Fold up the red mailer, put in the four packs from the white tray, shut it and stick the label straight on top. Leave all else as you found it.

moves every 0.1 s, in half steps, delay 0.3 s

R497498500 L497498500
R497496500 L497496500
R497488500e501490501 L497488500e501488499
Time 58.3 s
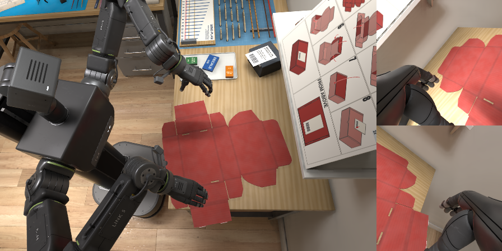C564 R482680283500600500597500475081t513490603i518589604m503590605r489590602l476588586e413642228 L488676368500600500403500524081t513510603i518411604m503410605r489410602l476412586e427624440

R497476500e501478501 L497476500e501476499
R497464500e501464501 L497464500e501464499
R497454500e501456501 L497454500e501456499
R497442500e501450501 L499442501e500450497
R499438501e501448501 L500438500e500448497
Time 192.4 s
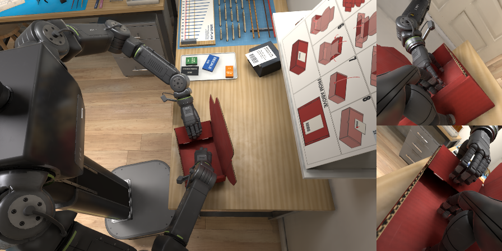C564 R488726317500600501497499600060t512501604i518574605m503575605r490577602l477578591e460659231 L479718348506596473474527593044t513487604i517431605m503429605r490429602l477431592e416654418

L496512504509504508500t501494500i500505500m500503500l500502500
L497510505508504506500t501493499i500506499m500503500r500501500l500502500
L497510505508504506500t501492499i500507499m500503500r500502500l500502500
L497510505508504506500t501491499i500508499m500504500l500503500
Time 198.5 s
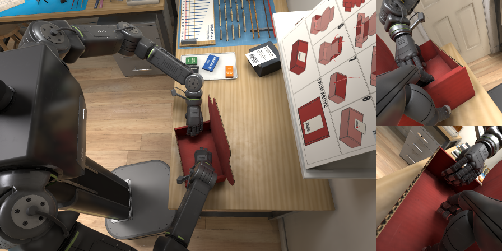C564 R489724316500600500497500600060t512503604i518575605m503576606r490577602l477578591e460658230 L478721352477596484482512598017t513474603i517445604m503443604r489443602l475441591e427654413

R493420477 L492432560518478481500
L491446580516478485500
R497488497 L492468566l501499500
L495486537504494496500r500499500
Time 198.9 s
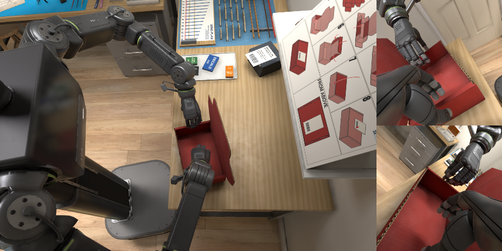C564 R487705311501600500498500600061t512503604i518576605m503577605r490577602l477578591e462651221 L478706355493600495471503596024t513479604i517442605m503442605r489441602l476440591e422644423

hold
hold
hold
R499500499
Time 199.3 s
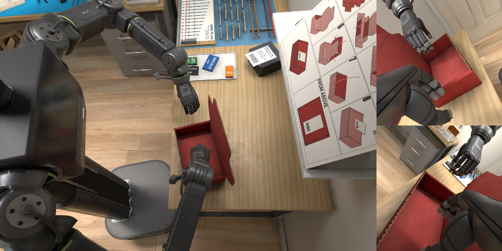C564 R487702311500600499498501600061t512503604i518576605m503577605r490577602l477578591e462648220 L477700366499600500464499593026t513480604i517442605m503441605r489441602l477439591e414636430

hold
L496500498
hold
L496500498
L496500498
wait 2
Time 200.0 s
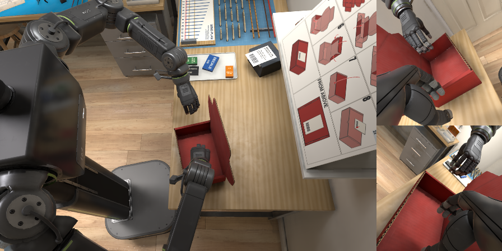C564 R487702311500600499498501600061t512503604i518576605m503577605r490577602l477578591e462648220 L477701366499600501464499593026t513480604i517442605m503441605r489441602l477439591e414636430

hold
Rt500499500i500501500m500499500
Rt500497500i499504500m500491499r500495499l500499500
Rt500492500i497506500m501473487r500476493l502486503
Rt501490500i496510499m502463468r501460474l505463494
Rt501492499i497507499m502473463r502465461l506456473
Rt500494499i498505499m501488475r502483463l503473460
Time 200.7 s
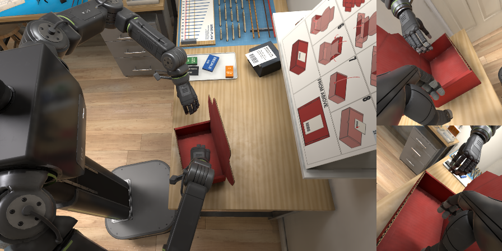C564 R487702311500600499498501600061t512501604i517579605m503571605r490573602l477577591e462648220 L477701366499600501464499593026t513480604i517442605m503441605r489441602l477439591e414636430

Rr501497479l501492469
Rm500499495l499502487
Rm500500496r500500498l500500497
Rl501500498 Lt500501500i500498500
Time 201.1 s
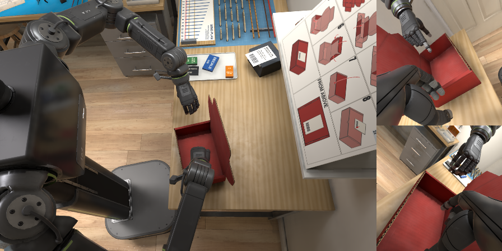C564 R487702311500600499498501600060t513490603i513588604m505537567r492534560l482531559e462648220 L477701366499600501464499593026t513480604i517442605m503441605r489441602l477439591e414636430

Rl501500498 Lt500507501i500492501m500507496r500504499l500501500
Ri500501500 Lt500517502i498481502m501518483r501514490l502511497
Rl500500499 Lt500525500i496475499m502520469r502525474l505525485
Rl500500499 Lt500523498i496479497m502512468r502521462l505526470
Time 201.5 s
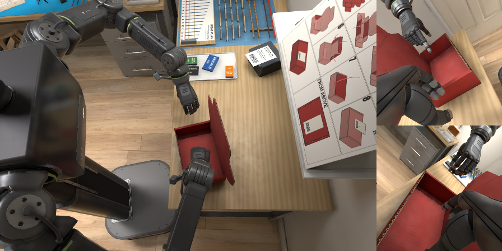C564 R487702311500600499498501600061t512489603i513588604m505537563r492534556l482532552e462648220 L477701366499600501464499593027t513480604i517440605m503441605r489441602l477439591e414636430

Lm501504477r501509467l503515465
Lt500507498r501501481l501504478
Lm500501495l500500491
Lr500500498
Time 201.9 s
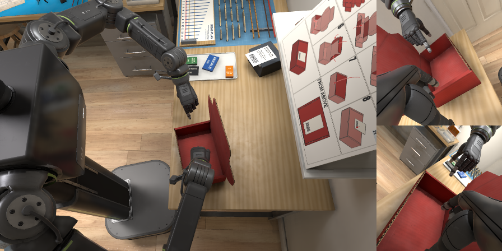C564 R487702311500600499498501600061t512489603i513588604m505537562r492534556l482532551e462648220 L477701366499600501464499593055t512506605i513415605m505462571r491467568l482467568e414636430

Lr500500499l500500498
Lm500500499
hold
Ll500500499
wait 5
